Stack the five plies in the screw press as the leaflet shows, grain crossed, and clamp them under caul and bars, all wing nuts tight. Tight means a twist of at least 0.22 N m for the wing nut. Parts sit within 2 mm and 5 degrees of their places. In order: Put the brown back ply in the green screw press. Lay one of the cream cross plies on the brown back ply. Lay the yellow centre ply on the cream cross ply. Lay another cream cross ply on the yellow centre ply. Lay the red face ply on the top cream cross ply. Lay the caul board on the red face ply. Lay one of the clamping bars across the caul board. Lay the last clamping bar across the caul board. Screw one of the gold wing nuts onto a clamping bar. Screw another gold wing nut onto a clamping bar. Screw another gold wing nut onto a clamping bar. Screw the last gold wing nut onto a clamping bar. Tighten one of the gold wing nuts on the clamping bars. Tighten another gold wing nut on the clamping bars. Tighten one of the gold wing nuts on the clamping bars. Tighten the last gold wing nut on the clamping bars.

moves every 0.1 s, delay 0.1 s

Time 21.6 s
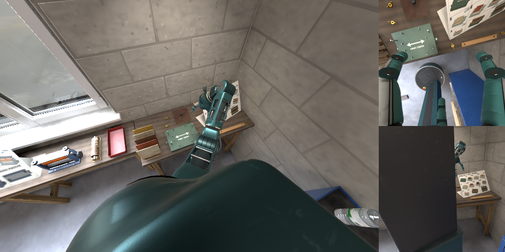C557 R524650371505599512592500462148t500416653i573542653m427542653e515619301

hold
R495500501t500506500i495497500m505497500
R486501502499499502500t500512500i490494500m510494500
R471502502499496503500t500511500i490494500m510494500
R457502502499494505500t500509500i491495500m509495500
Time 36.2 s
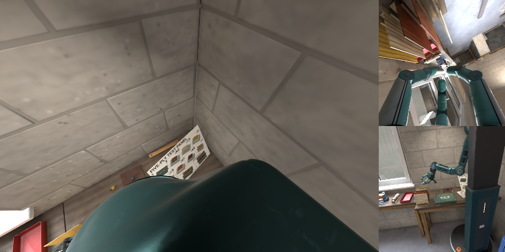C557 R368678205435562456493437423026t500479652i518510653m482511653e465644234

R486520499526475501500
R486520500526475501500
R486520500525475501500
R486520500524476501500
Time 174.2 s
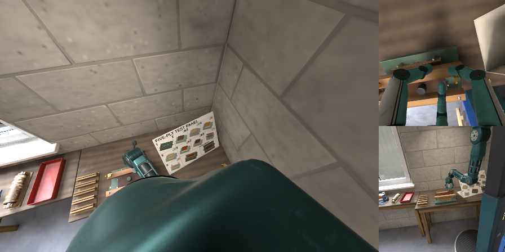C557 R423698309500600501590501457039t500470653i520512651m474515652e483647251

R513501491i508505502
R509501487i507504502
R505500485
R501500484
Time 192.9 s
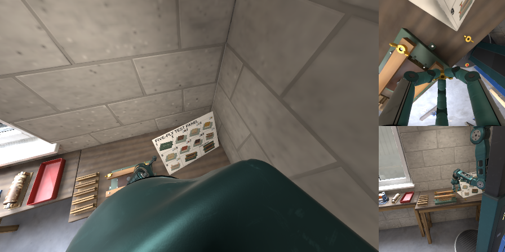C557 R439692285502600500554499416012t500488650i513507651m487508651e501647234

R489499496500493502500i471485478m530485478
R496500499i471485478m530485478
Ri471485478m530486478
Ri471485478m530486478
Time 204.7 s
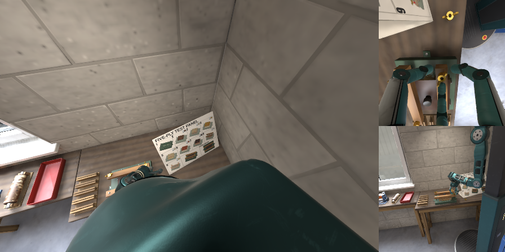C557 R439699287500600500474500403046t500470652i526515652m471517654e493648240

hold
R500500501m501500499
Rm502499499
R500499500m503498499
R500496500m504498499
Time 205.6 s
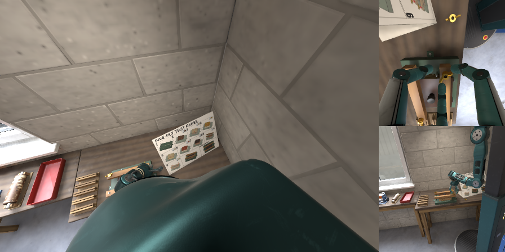C557 R441694288499600501471501404044t500470652i526515652m473515653e494648240

R534505496501522502500
R542519497501528502500
R545529500500532501500
R542535502498532499500
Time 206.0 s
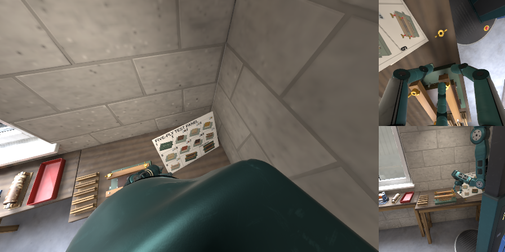C557 R456698287496600503440500420043t500470652i526515652m475515652e502647233

R535535504498528498500
R525528504498520497500
R515518503498513498500
R507508501499506499500
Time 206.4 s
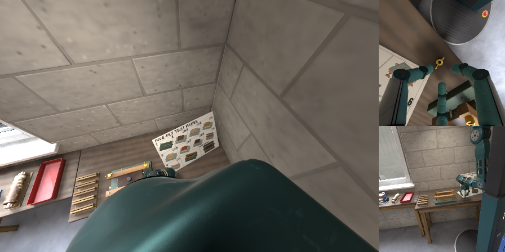C557 R470712288499600500415500448043t500470652i526515652m475515652e500647231

R502502500
hold
hold
hold
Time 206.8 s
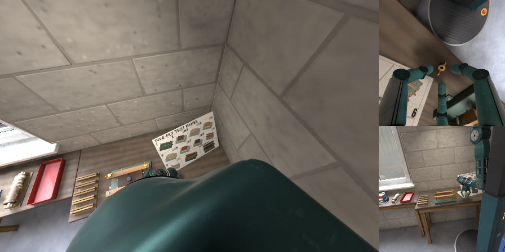C557 R471713288500600500413500451043t500470652i526515652m475515652e500647231

R500504500
R500509500
R500515500
R500518500501500500500
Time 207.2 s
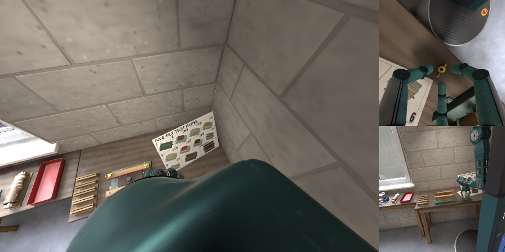C557 R471718288500600500413500450043t500470652i526515652m475515652e499647232

R500515499
R500510499
R500505500
R500502500
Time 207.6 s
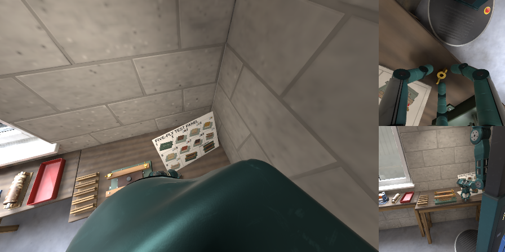C557 R471722288500600500413500450043t500470652i526515652m475515652e499647232

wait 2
Rt500503500i498499500m501499500
Rt500508500i493496500m506496500
Rt500512500i490494500m509495500
Rt500512500i490494500m509495500
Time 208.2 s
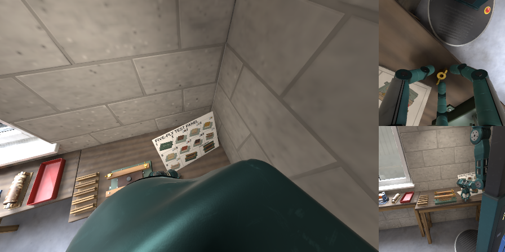C557 R471722288500600501413500450031t500477653i521512652m479512652e499647232

Rt500510500i490494500m510494500
Rt500505500i496498500m504498500
Rt500500499i501500500m504498500
Rt500506497i494496497m506497497
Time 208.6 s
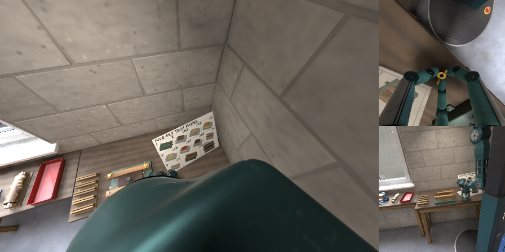C557 R471722288500600501413500450018t500483653i515509653m485509653e499648232

Rt500515493i483490490m516491491
Rt500523488i474485483m524486483
Rt500525486i474485481m526485481
R500498500i477486483m525485482
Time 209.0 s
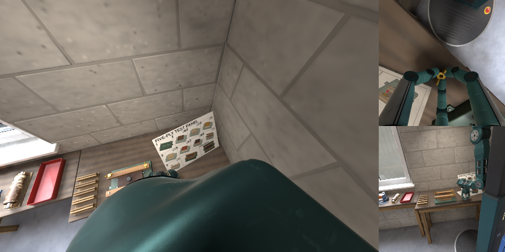C557 R471722288500600500413500450012t500485652i511506651m487508652e499647232

R500495500t500520489i481488487m522487485
R499488499500499500500t500516492i486492492m517489490
R496481496500496500500i487492492m517489490
R489474489499490500500i487492492m516489490
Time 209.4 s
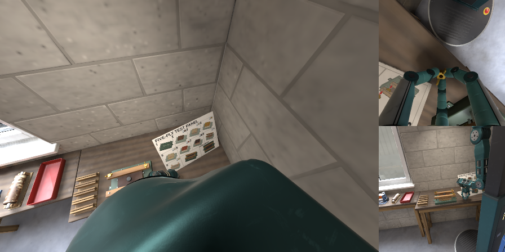C557 R470717287500600501414500448012t500485653i511507651m487508652e500647231

R480469483498482500500i487492492m516489490
R470469477498474500500t500517491i486491491m517489489
R462471474497469500500t500519490i484490490m519487487
R456473476497467501500t500520489i482489488m521486485
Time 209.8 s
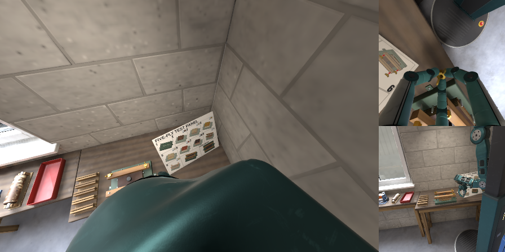C557 R458704278501600498438499422012t500485653i511507651m487508652e505647234

R453476479497466502500t500521488i481488487m522485484
R452480482498465502500i481488488m521485485
R450483484499465502500i481488488m521485485
R448486487499465502500i481488488m521485485
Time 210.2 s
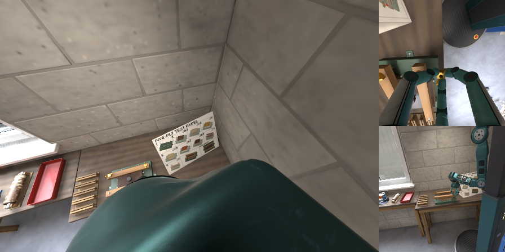C557 R434694269501600496492496400012t500485652i511506651m487508652e498648240

R447489491499466502500i481488488m521485485
R446492494500466502500i482488488m521485485
R445494497501466502500i482488488m521485485
R444497499501466502500t500520489i482488488m521485485
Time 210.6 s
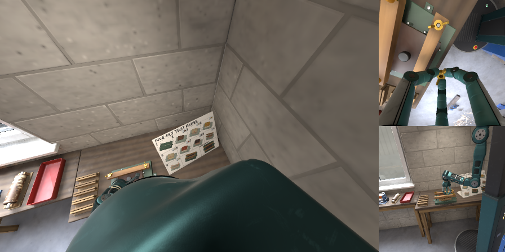C557 R414691266501600497537497407012t500485652i511506651m487508652e483648242

R444499502501466502500i482488488m520484485
R446502505501468502500i482488488m520484485
R450503506501472502500i482488488m520484485
R462504506501479502500i483488488m520484485
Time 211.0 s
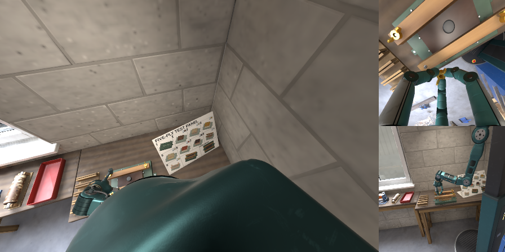C557 R390691268501600499576499435012t500485652i511506651m487508652e467645246

R477503505501487502500i483488489m520484486
R490502503500494502500i483488489m520484486
Rt499518491i486489491m517485488
R500500500t499515493i490492494m513487491
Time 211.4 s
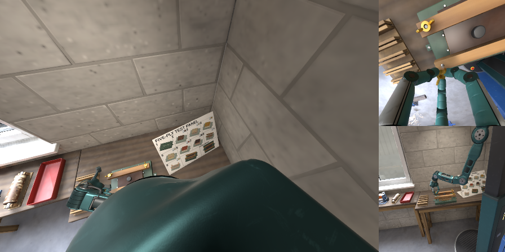C557 R384692269500600500583500445012t500485653i511506651m487508652e463644247

Ri490492494m513487491
R500500500t499516492i490492494m513487491
Ri490492494m513487491
Ri491492494m512487491
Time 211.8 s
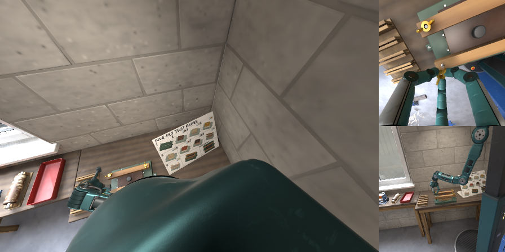C557 R384692269499600500583501444013t500485653i512507652m487508652e463644247

Ri491492494m512487491
Ri491492495m512487492
R500502500i491492495m512487492
R501505500501500501500i491492494m512487491
R502509500501500502500i491492494m512487491
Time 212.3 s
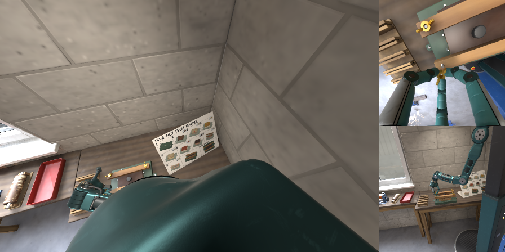C557 R384693269499600500583501444013t500485653i512507652m487508652e464644247

R503511500501500503500i491492495m512487492
R502510501501500503500i492492495m512487492
R501509501i492492495m512487492
R501508500500500501500i492492494m512487491
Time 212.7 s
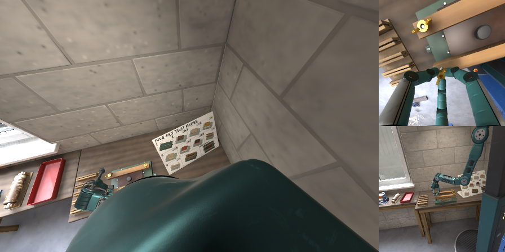C557 R385697269495600502583505444013t500485653i512507652m487508652e467645246

R501506500500500501500i492492495m512487492
R500505500500501501500t499517491i492492495m511487491
R500504500500504500500t499517491i492492495m512486491
R500502500500512500500t499517491i492492495m512486491
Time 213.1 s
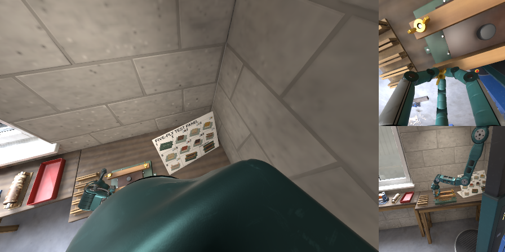C557 R385700269494600502581506442013t500485653i512507652m487508652e467645246

R500501499500522500500t499517491i492492495m512486491
R500502499500531500500t499518491i492492495m513485491
R500502499500537500500t499519489i489490493m515484489
R500501498500539499500t499521488i487489491m517483487
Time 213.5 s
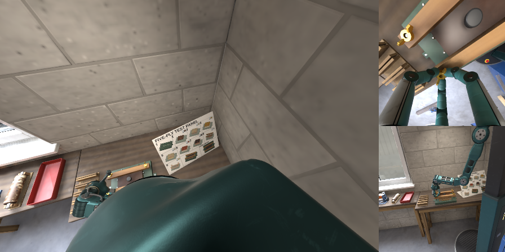C557 R385700269495600504550506413013t500485653i511507651m487508652e462644245

R500501499500536499500t499523487i485488490m519481485
R500501499500527500500t499522488i485487490m519481485
R500501499500517500500t499522487i484487489m520481484
R500501499500509499500t499522488i485487490m520481485
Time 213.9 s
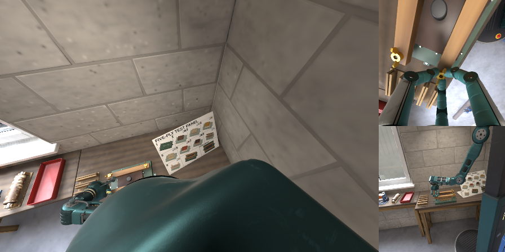C557 R385700269497600506511506401012t500485652i511506651m487508651e454640244

Rt499522488i485488490m520481485
Rt499522487i485488490m520481484
Rt499522487i485488490m519481484
Rt499517491i489491493m516487489
R502498501498499499500t500506497i496497498m505495497
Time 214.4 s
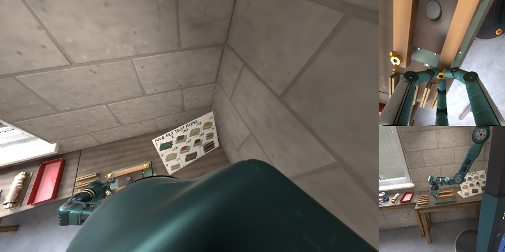C557 R385700269498600506508506400012t500485652i511506651m487508651e453640244

R504496502496499498500t500499500i501500500m499500500
R506494503496500498500t500499500i501501500
R508493504497500498500t500498500i502501500m499500500
R505495509498500499500t500498500i502501500m500500499
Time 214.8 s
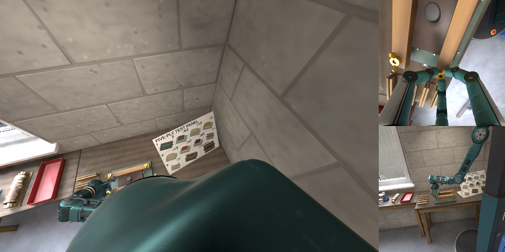C557 R387698270500600501509501400019t500483653i513507652m481511653e454640245

R500498514t500494500i506503500m499501498
R498500517t500489500i512507500m495503498
R498500520t500489500i513508499m494503498
R504500517i510506500m495503498
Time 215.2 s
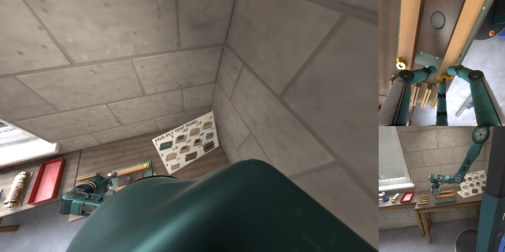C557 R386698275501600499509499400040t500473653i523513652m473516653e453640248

R510499513i503502500
R514499507
R516500501m503498499
R515500495m506497499
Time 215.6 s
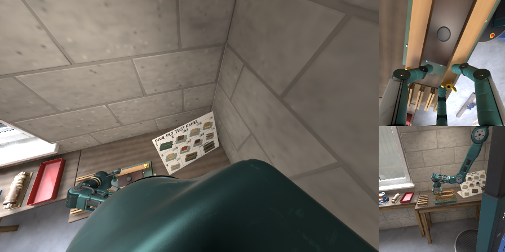C557 R391698278500600500508500400050t500470653i527515652m467519652e458642248

R513501490m507496499
R511501484i500500501m508496499
R506500482
R501500482m503498500
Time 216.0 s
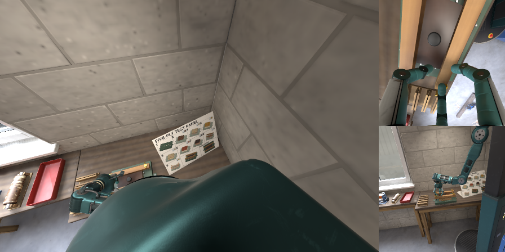C557 R394698274500600500508500400044t500470653i527515653m474515651e461643246

R496502484
R490502488m498501501
R486501492m495503502
R483501498m493504503
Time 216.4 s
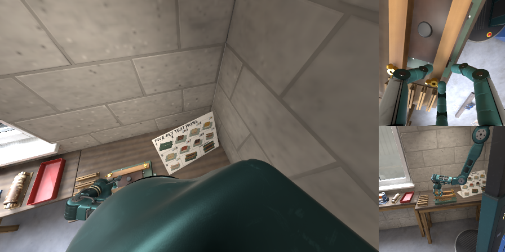C557 R391698269500600500508500400040t500470653i527515653m479512650e458642245

R484501503m492505503
R487500509m492504503
R492500513m494503502
R496500515m496503501
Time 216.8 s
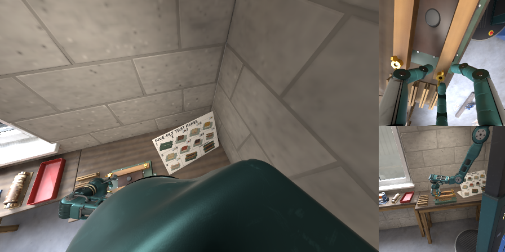C557 R386698272501600500509500400046t500470653i527515653m471517654e453640246

R500500515m498501500
R505500514m500500499
R510500512m502499499
R514500507m504498499
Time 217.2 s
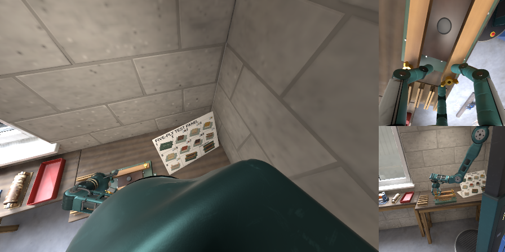C557 R388698278500600500509500400050t500470653i527515653m467519654e454640248

R516500502m506497499
R515500496m507496498
R514501490m508495498
R511501485m508495498
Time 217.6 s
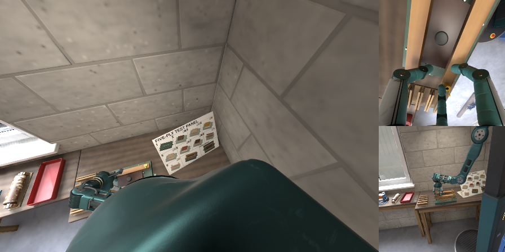C557 R394698277500600500508500400046t500470653i527515653m471517653e460642246

R507501483m505497498
R501501483
R497502485
R497502490m498501501
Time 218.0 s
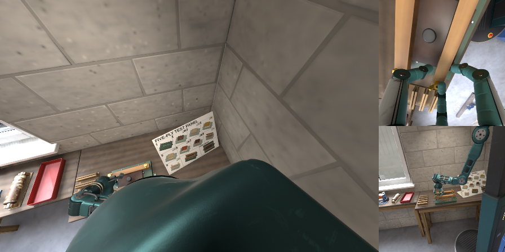C557 R394698271500600500508500400040t500470653i527515653m479512649e460643245

Rm495503503
Rm493504503
Rm492505504
Rm491505504
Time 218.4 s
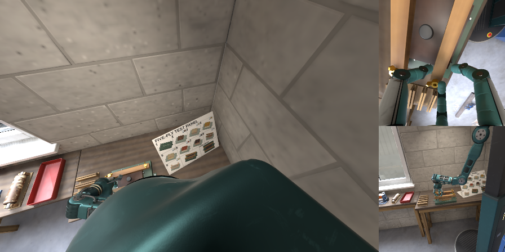C557 R394698270500600500508500400041t500470653i527515653m478513651e460643245

Rm491505503
R496502497m491505503
R490502494m491505502
R485501495
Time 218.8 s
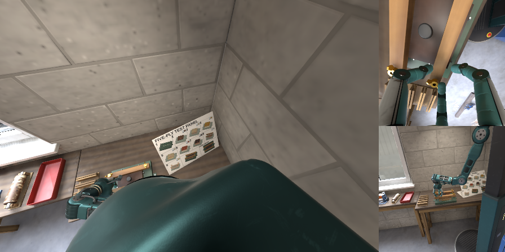C557 R392698269500600500508500400045t500470653i527515653m473516653e459642245

R483500499m493504501
R486500505
R490500511m498501500
R495500514m501499499
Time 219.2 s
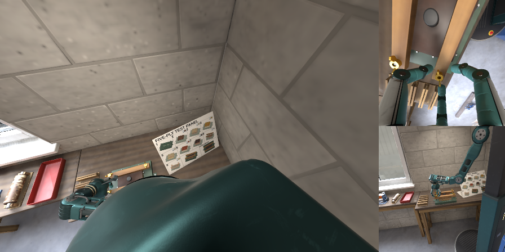C557 R387698271501600500509500400050t500470653i527515653m466520654e454640246

R498500515m503498499
R503500514m505497499
R507500512m506497499
R511500508
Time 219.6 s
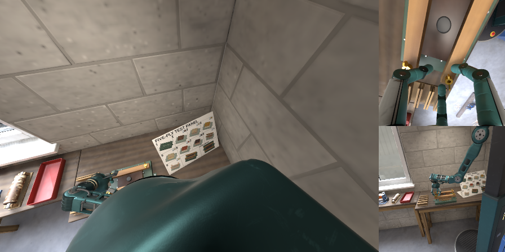C557 R387698277500600500509500400046t500470653i527515653m471517653e454640248

R514500504
R515500499
R514500494
R510500490
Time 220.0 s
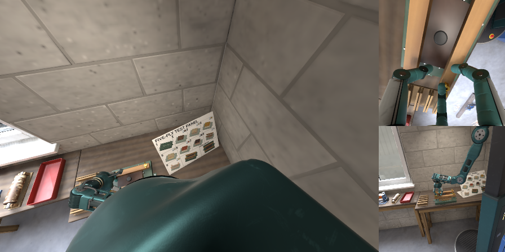C557 R393698277500600500508500400045t500470653i527515653m472516653e459642247

R507501486m502499500
R504501484
R501502483
R496502484
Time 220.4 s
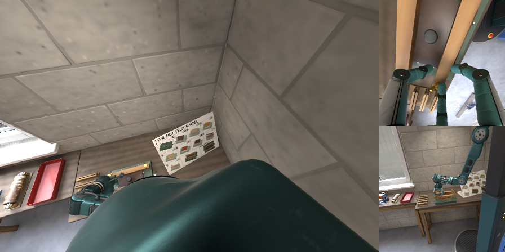C557 R394698272500600500508500400042t500470653i527515653m477513652e461643245

R490503487
R485502493
R483501499m494503502
R485500506m494504502
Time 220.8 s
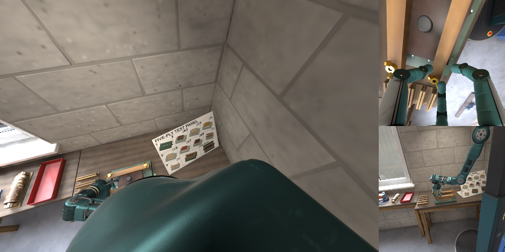C557 R388699269501600500509500400042t500470653i527515653m476514652e456641245

R489500511
R493500514m495503501
R496500515
R502500515
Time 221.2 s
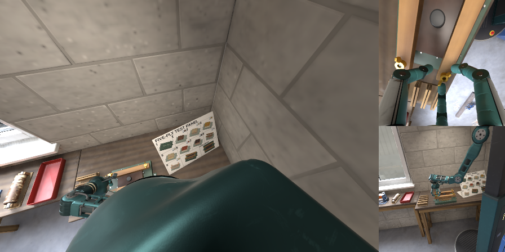C557 R386699274501600499509499400047t500470653i527515653m470517654e452639247

R507500514m501499500
R511500510m503498499
R515500506m505497499
R516500500m506497498
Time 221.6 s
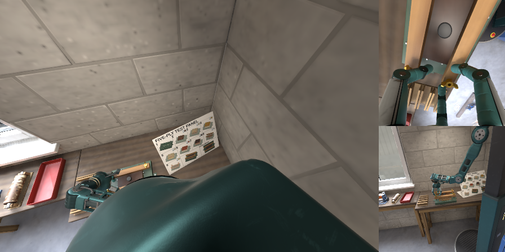C557 R390699278500600500509500400048t500470653i527515653m468518654e456641248

R515501495m507496498
R513501489m508496498
R511501484m507496498
R505500483
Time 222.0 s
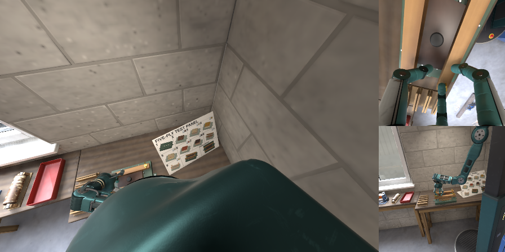C557 R395699275500600500508500400044t500470653i527515653m474515652e461643246

R500501483
R495502485
R490503489m497502501
R489502493m495503502
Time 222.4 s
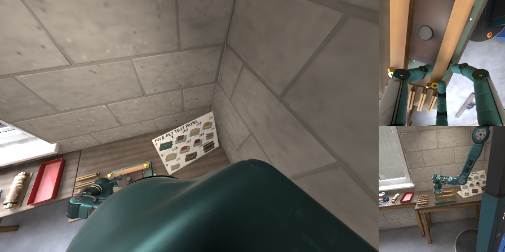C557 R393699270500600500508500400039t500470653i527515653m481511650e459643245

Rm492504503
Rm491505504
Rm491505503
Rm492505503
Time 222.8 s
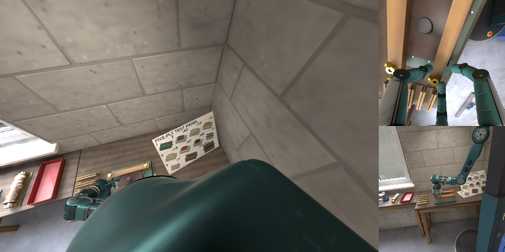C557 R392699269500600500509500400042t500470653i527515653m476514652e458642245

Rm493504502
hold
hold
Rm496502500
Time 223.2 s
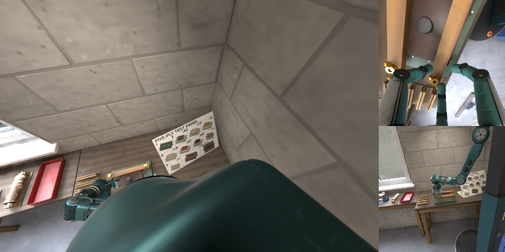C557 R391699269500600500509500400045t500470653i527515653m472516654e458642245

Rm497502500
R496500500m498501500
R491500500m499501500
R489500502
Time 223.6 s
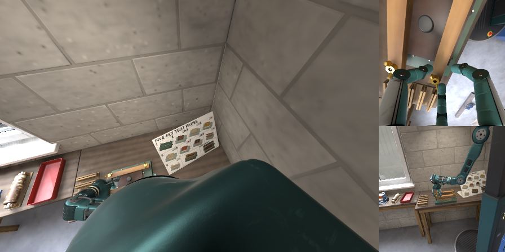C557 R389699269501600500509500400046t500470653i527515653m471517653e456641245

R490500505m500500499
R492500508
R494499510
R497499512m500500501
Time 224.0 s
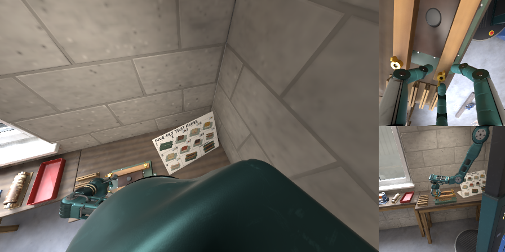C557 R386699272501600500509500400046t500470653i527515653m471516652e453640246

R499500512
R502500511m502499500
R505500510m503498500
R508501508m504497499
